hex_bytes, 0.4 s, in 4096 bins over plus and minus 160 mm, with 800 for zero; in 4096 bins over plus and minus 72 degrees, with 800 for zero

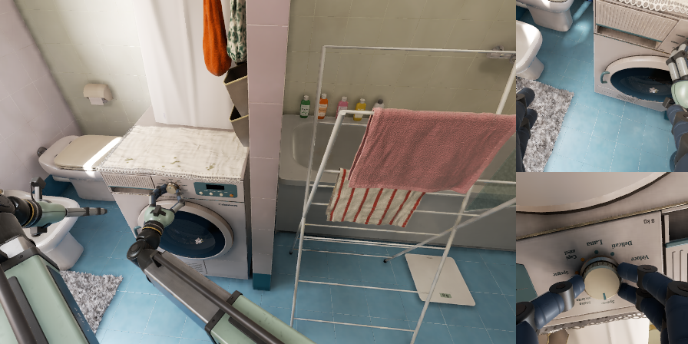R -303 666 641, 9 -1 100, -99 -15 9, 30, tips 0 -25 144, 12 23 146, -12 23 147. L -494 555 446, -7 79 61, 99 -2 14, 126, tips 0 75 145, 12 -74 147, -12 -74 147. Camera 1327, 0 67 74, 100 0 0

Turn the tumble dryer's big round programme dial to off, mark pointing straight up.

8048057D9800800800B978006508B880096B881800973881800800800800800800000800800800800800800800800800
